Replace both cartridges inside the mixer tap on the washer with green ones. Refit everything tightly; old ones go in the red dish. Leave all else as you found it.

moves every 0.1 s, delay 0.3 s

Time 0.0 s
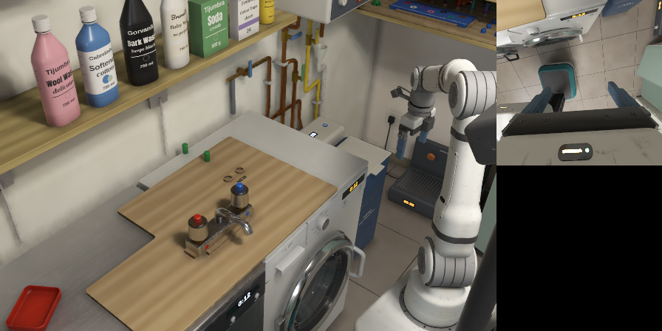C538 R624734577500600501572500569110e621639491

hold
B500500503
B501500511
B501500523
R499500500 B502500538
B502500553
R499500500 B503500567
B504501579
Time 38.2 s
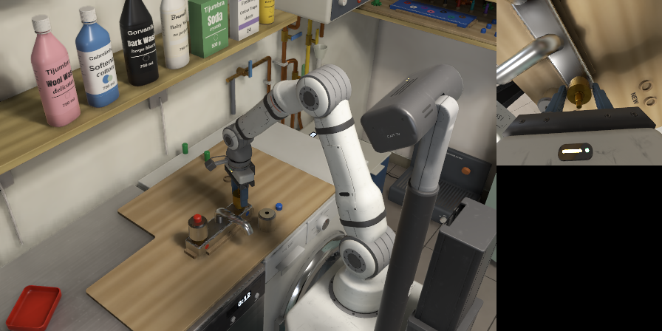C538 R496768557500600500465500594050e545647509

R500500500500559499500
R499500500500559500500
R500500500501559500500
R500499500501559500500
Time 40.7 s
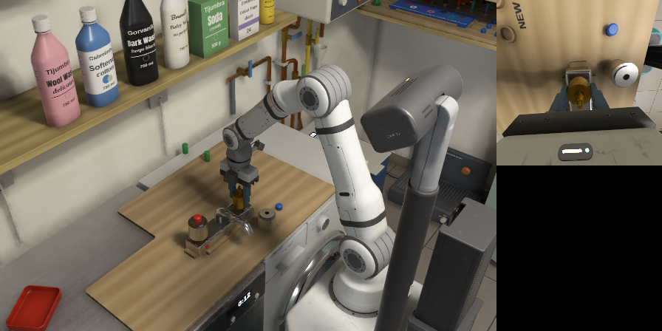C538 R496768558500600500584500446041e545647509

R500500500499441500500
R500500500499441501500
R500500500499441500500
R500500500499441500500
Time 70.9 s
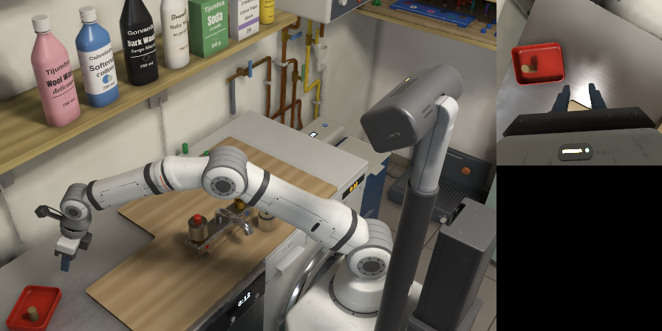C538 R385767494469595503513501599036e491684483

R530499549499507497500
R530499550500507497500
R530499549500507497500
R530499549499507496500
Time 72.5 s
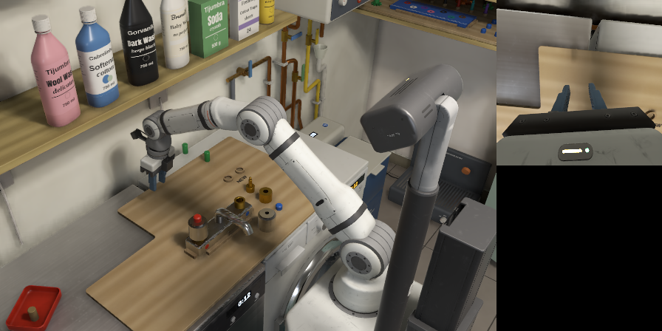C538 R433766574488599506549501587036e511674520

R529502548499506497500
R529502549499506497500
R530502549499507498500
R530503549498507498500
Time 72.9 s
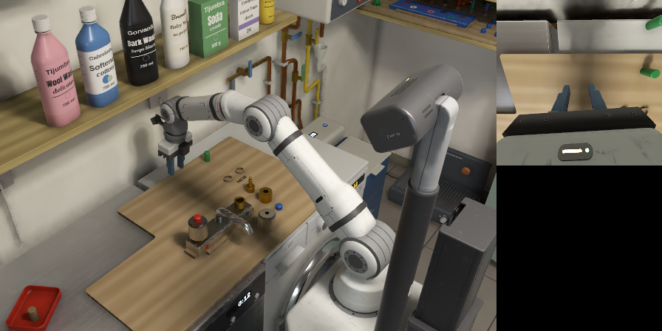C538 R445767594492600505557501582036e515679531

R528503546498507498500
R526503543498507497500
R522503535498507497500
R516504526498507498500
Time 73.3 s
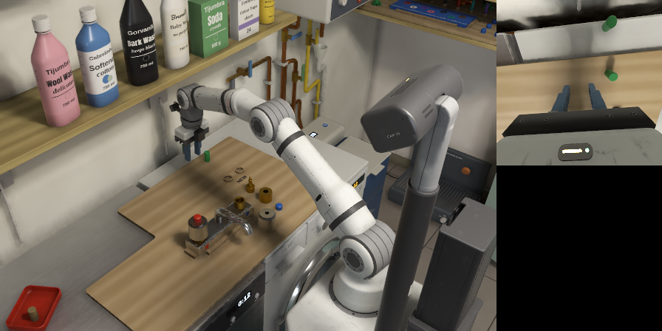C538 R457768614496600503565501576036e518687542

R509503515499505498500
R504502507
hold
hold
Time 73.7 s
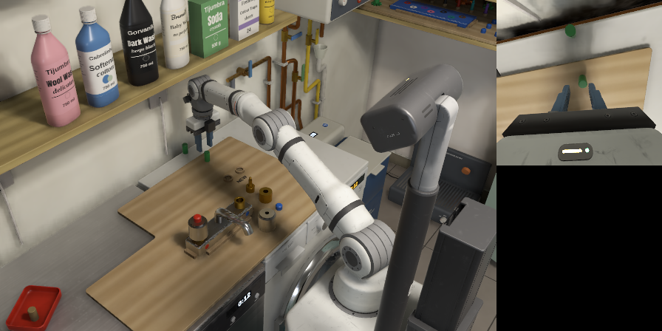C538 R465769627499600500572501570036e520701552

hold
R501505498
R502511498
R501516498
R500516499
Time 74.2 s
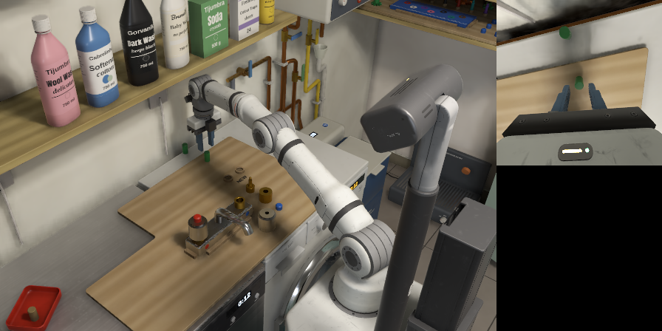C538 R465770628500600500572500569036e520705554

R500513500
R501508500
R501504500
hold
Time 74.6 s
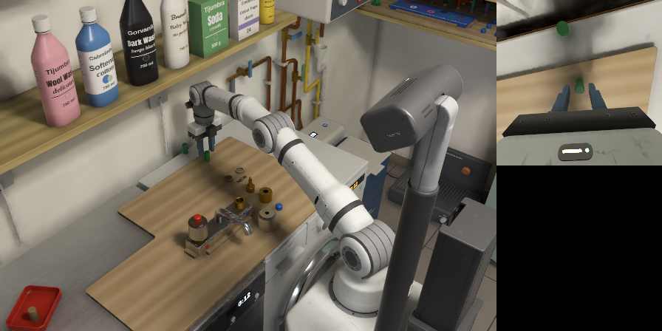C538 R466776628500600500572500569036e520704554

hold
R500499500500500501464
hold
R500500500500500500500
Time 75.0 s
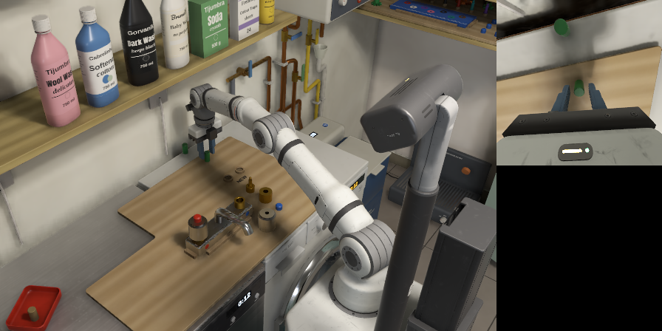C538 R466778628500600500572500569036e520705554

hold
hold
hold
hold
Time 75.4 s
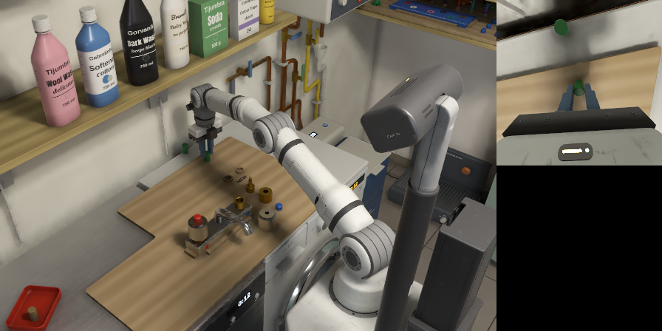C538 R466777628500600500572500569019e520704554

hold
R500492500
R500484498
R504479490
R509481479
R514481467
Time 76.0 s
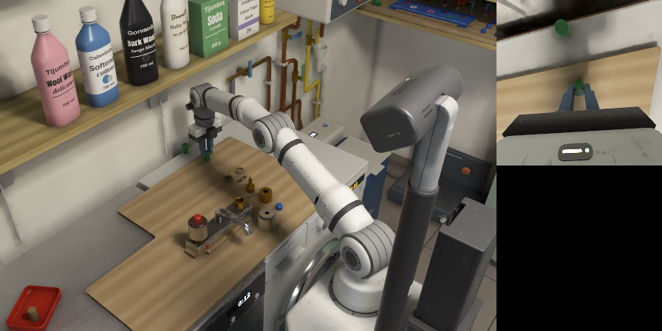C538 R466776628500600500572500569019e520704554

R519482457
R522483450
R522485448
R522487448
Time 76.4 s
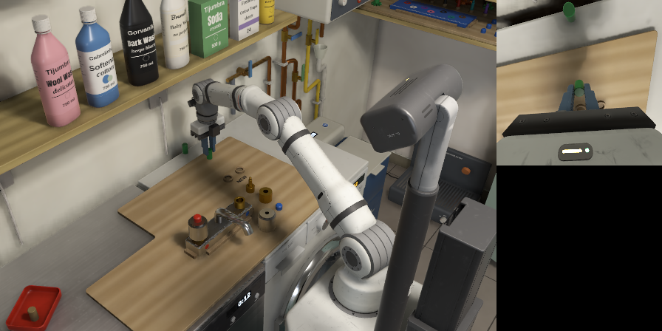C538 R470768618500600500572500569019e523690548

R522488448
R522489448
R522490448
R522491448
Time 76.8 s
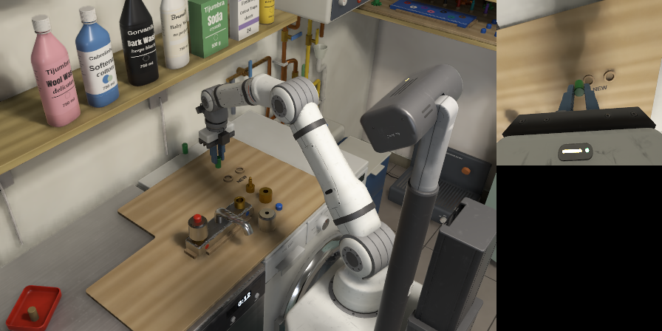C538 R479763598499600500572500569019e531667534

R522492448
R521494449
R520497453
R516502463
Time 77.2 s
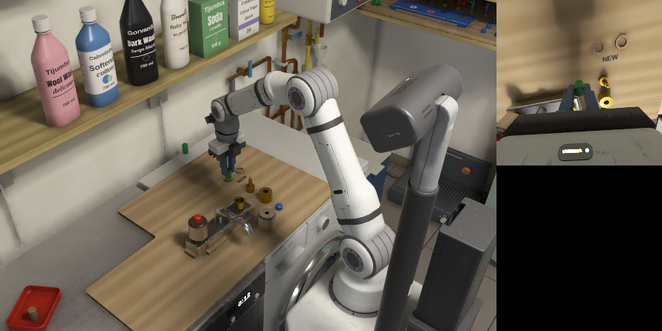C538 R488759577499600500572500569019e540653519

R511507474
R505508486
R502506495
hold
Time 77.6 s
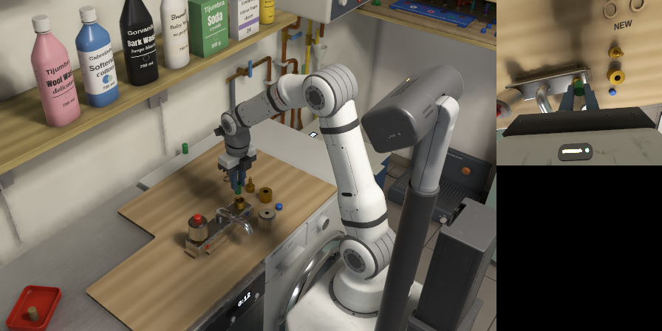C538 R495758560500600500572500569019e548645507

hold
R500500500
hold
hold
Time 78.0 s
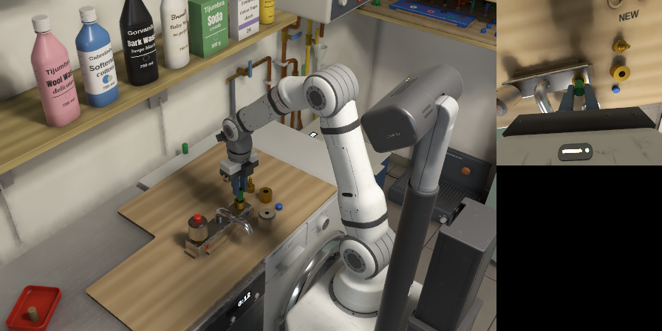C538 R496761557500600500573500569019e548645505

hold
R500500500
R500502500
R500504500
R500506500
R500506500
R500506500
R500506500
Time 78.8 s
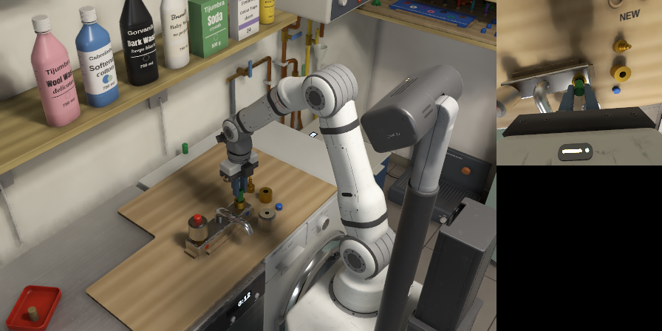C538 R496762557500600500572500569019e548645506

R500508500
R500510500
R501510499
R501511499
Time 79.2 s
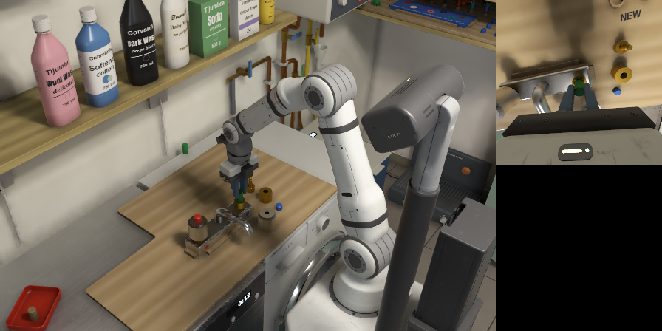C538 R496763558499600500572500569019e547645507

R501511499
R501510499
R501511499
R501511499
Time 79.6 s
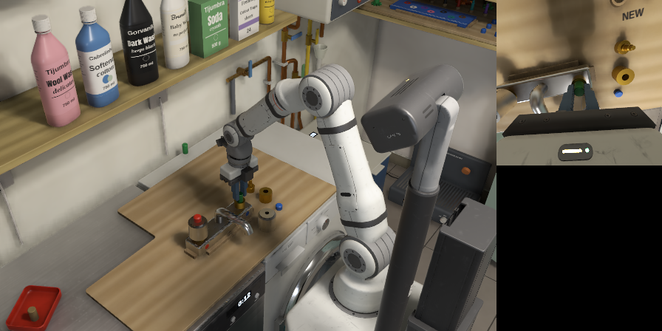C538 R496765558499600500572500569019e546646508

R501511499
R501511499
R501512499
R501515499
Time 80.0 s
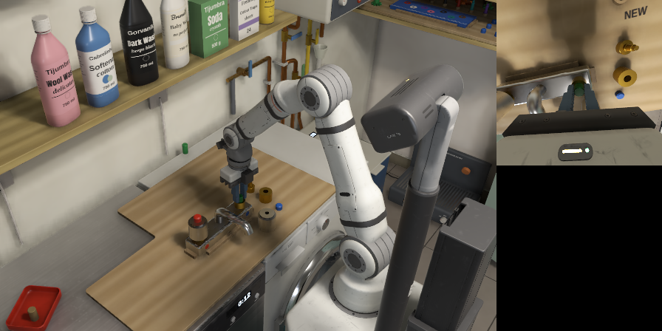C538 R496768558499600500573500569019e545647509

R500500500
hold
hold
hold
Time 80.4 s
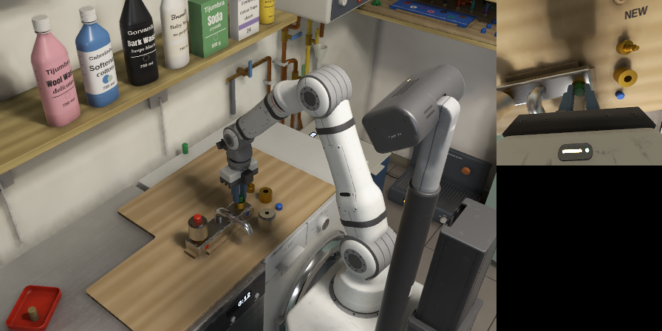C538 R496768558499600501573500569019e545647509

hold
hold
R501500499500500500513
hold
hold
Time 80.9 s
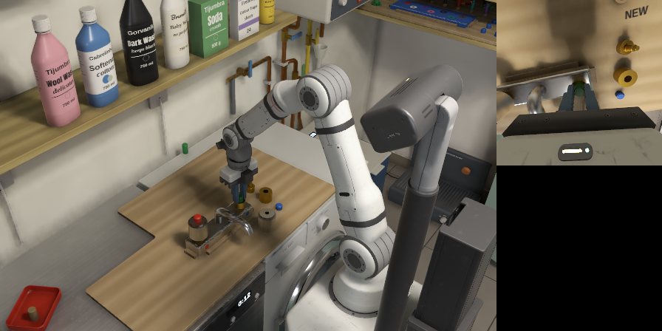C538 R496768558500600500573500569019e545647509

hold
R500499500
R500496500
R500491500
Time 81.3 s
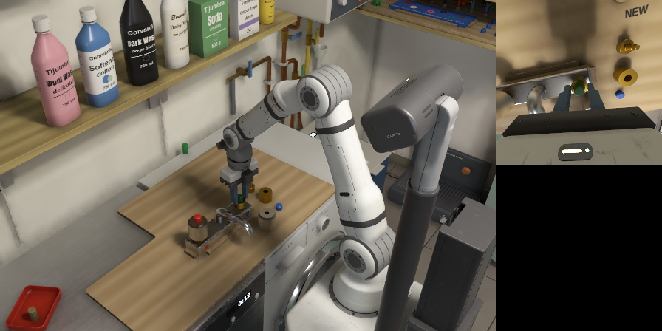C538 R496768557500600500572500569032e545647509

R500487500
R501483502500500500511
R502481508
R505484518
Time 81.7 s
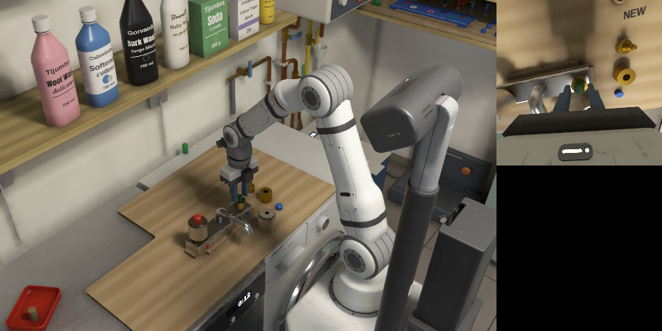C538 R496765557500600500572500569032e546646508

R508492530
R510500540
R512508543
R511512542
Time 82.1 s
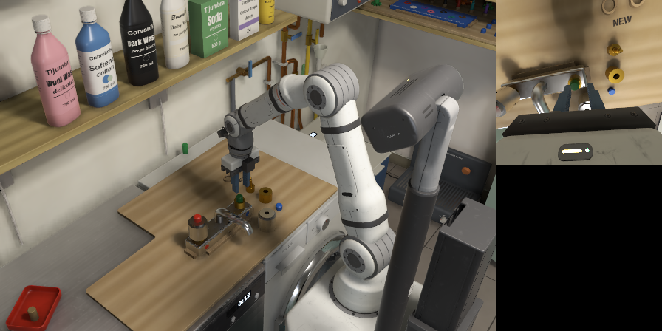C538 R497759562499600500572500569033e548645507

R510514538
R508515531
R506514522
R504510513
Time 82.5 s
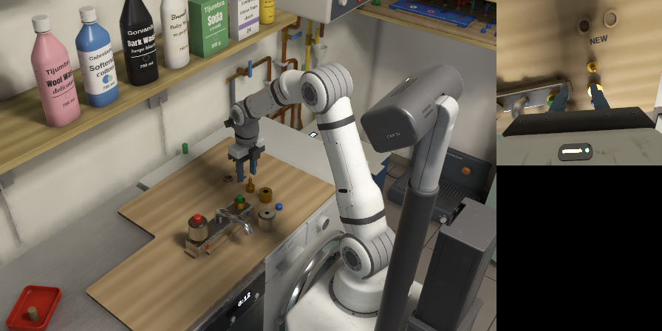C538 R502762579500600499572501569043e547649516

R502505506
hold
hold
hold
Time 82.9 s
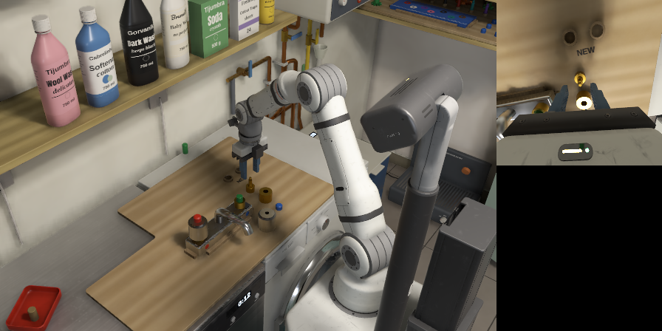C538 R504767587500600500572500569043e545654524

R500506500
R500514500
R500523500
R499528500
R500527500
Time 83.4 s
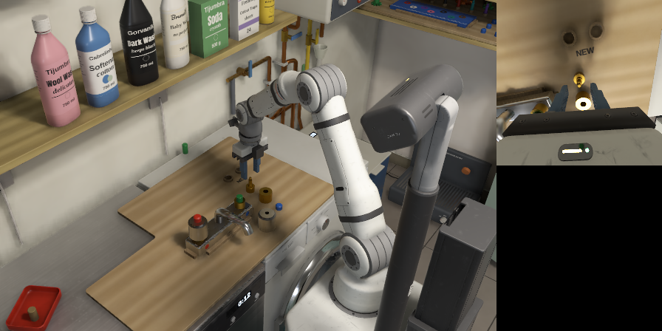C538 R504768587500600500572500569043e545654525

R500523500
R500515500
R500510499
hold
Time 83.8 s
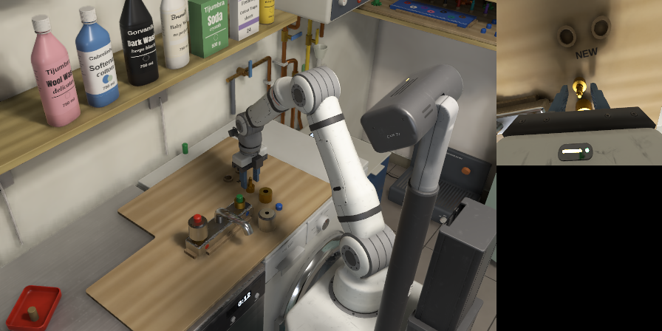C538 R504778587500600500572500569043e542658529

hold
R500500500
R500500500500500500460
R500500500500500500460
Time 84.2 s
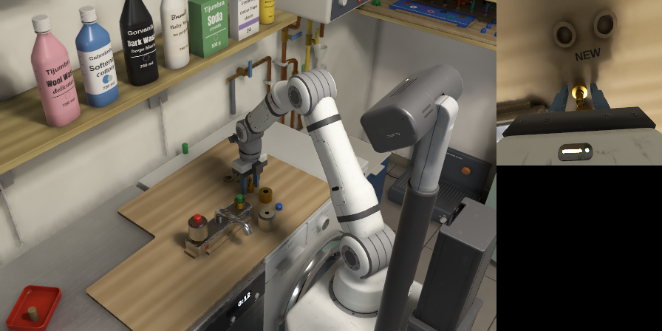C538 R504783587500600500573500569043e541660531

R500500500500500500460
R500500500500500500462
hold
hold
hold
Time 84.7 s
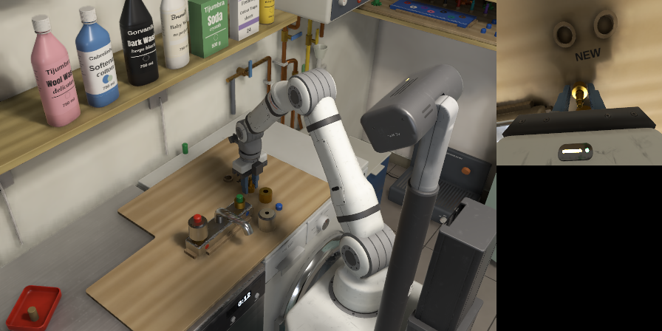C538 R504783587500600500572500569029e541660531

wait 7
R500493500
R500485500
R498477497
R494473492
R487470482
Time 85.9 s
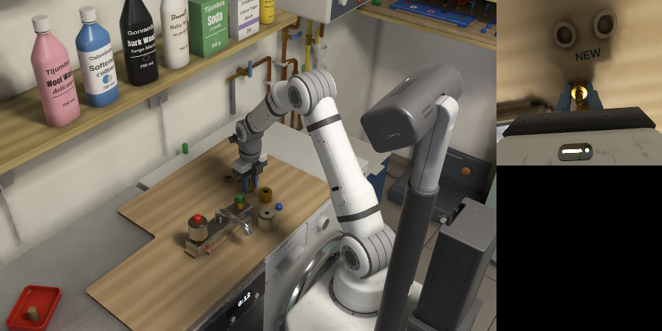C538 R504782587500600500572500569028e541660531

R483468473
R483469464
R486473459
R491479456
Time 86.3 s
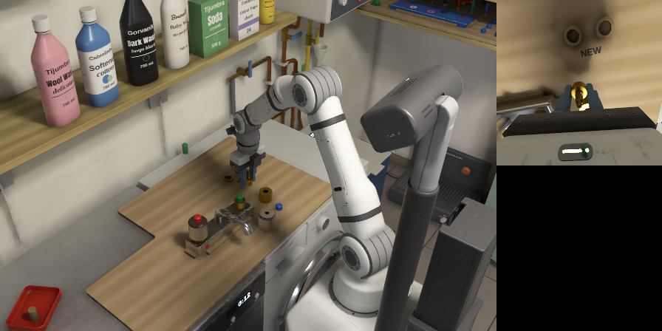C538 R501772584500600500573500569028e543655525

R496486457
R500496465
R502504476
R502507488
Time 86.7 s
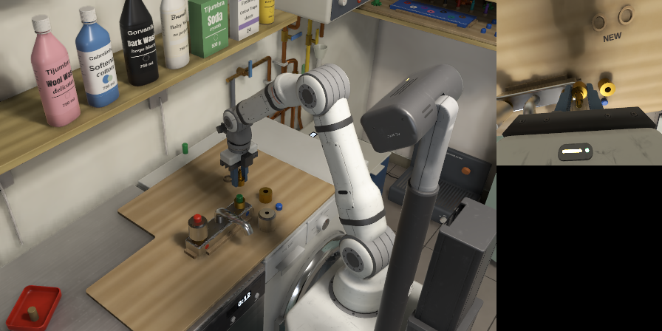C538 R496761568500600500572500569028e546648512

R501506496
hold
hold
hold
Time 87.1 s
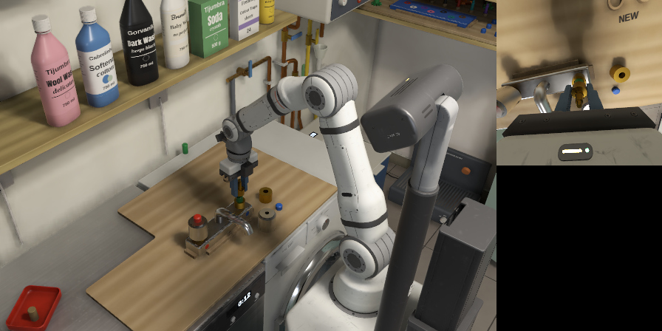C538 R496761558500600500572500569028e548645506

hold
R500501500
R500503500
R500505500
R500505500
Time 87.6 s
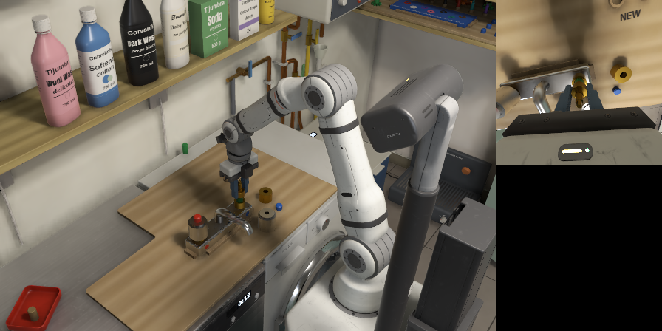C538 R496762557500600500572500569028e547645506

R500505500
R501505500
R501505500
R500505500
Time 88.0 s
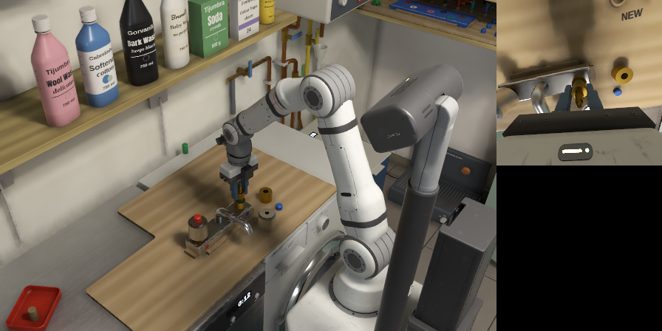C538 R496764557500600500572500569028e547646507

R500505499
R500505499
R500504500
hold
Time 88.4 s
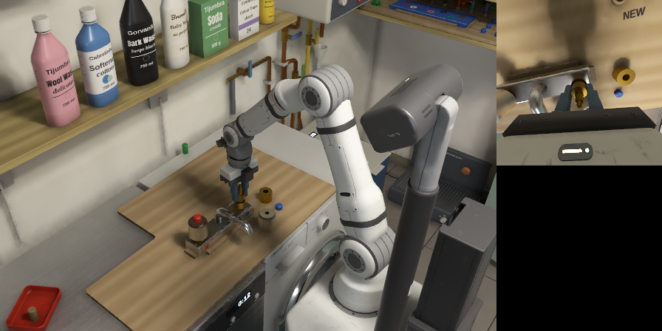C538 R496766558500600500573500569028e546646508

hold
R500500500
hold
hold
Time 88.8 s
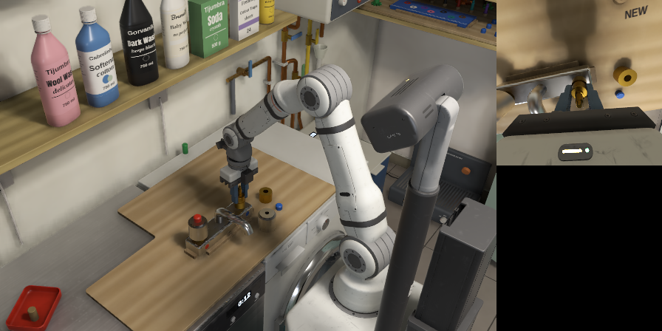C538 R496767557500600500572500569028e545647509

hold
R500500500500500500513
hold
hold
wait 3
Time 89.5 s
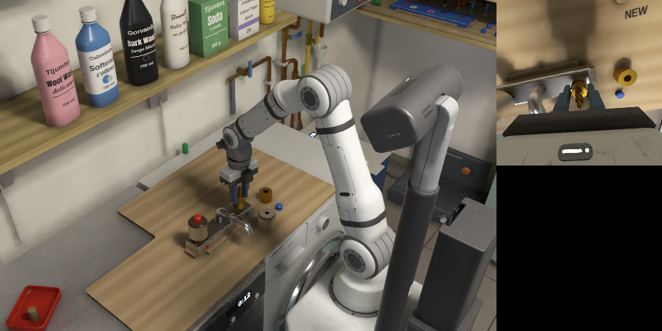C538 R496767557500600500572500569037e545647508

R500498500
R500494500
R501487500
R501479500
R500473500
R500471500
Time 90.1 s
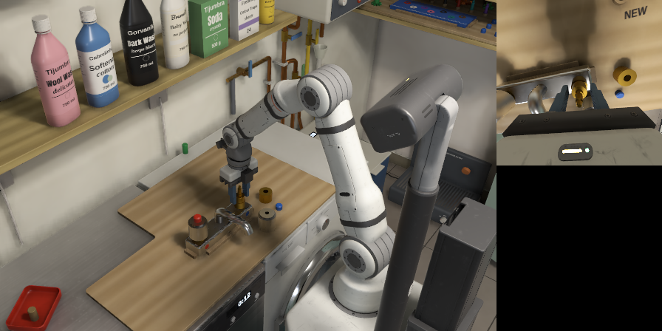C538 R496766558500600500572500569041e545646508

R502471502500500500514
R507472507
R516479515
R528493526
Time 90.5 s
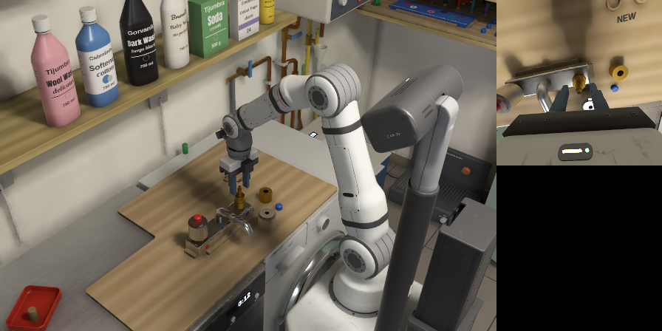C538 R496757557500600500572500569041e550644504

R535509533
R536526534
R530537528
R522544520
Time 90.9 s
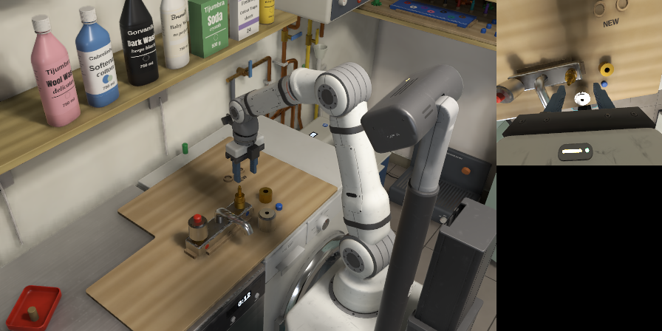C538 R502749563499600500572500569055e554642503

R514542512
R507535505
R502524502
R501512500
